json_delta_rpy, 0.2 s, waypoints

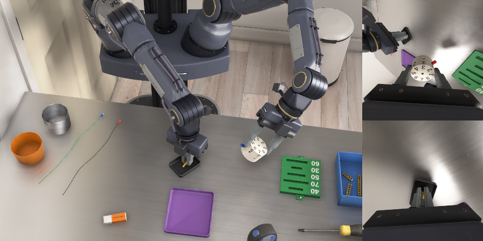R 587 77 19, 0 0 -100, 55 84 0, 7. L 622 270 130, 27 -54 -80, 0 83 -56, 60. Camera 1478 80 1284, -63 -1 -77, 0 100 -2

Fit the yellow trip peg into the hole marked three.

{"right": {"position": {"x": -0.3, "y": 0.9, "z": 14.1}, "rotation": {"roll": 0.3, "pitch": -0.3, "yaw": 0.5}, "grip": 0.00}, "left": {"position": {"x": 0.0, "y": 0.0, "z": 0.4}, "rotation": {"roll": -0.1, "pitch": 0.0, "yaw": 0.0}, "grip": 0.45}}
